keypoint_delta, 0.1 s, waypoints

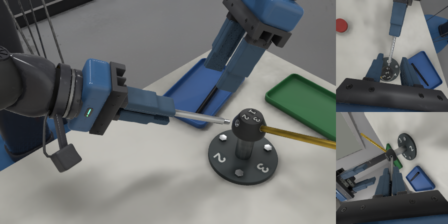R -7 355 370, 88 42 20, -44 89 8, 9. L 75 304 393, -40 91 -14, -24 4 97, 40. Camera 498, 0 70 72, 100 0 0

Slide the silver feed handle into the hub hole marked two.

R498499501499505499503497499 L500500500499500501499500501
